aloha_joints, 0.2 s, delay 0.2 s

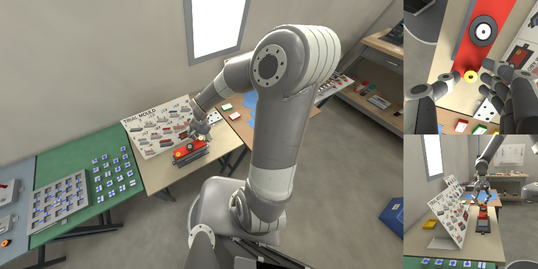R joints -13 25 24 124 -28 39 -20, 416 244 143, 0 0 -100, 50 87 0, 38, tips 0 -32 175, 30 29 178, 0 29 178, -30 29 178. Torso joints 865. Base. Camera 7 168 859, 51 9 -85, 17 -99 0
[-0.227, 0.438, 0.421, 2.173, -0.491, 0.683, -0.347, 0.25, 0.000, -0.032, 0.175, 0.030, 0.029, 0.178, 0.000, 0.029, 0.178, -0.030, 0.029, 0.178, 0.865, 0.000, 0.000, 0.000]

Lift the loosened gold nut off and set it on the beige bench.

[-0.410, 0.412, 0.212, 2.176, -0.322, 0.659, 0.413, 0.25, 0.000, -0.031, 0.175, 0.030, 0.029, 0.178, 0.000, 0.029, 0.177, -0.030, 0.029, 0.178, 0.865, 0.000, 0.000, 0.000]
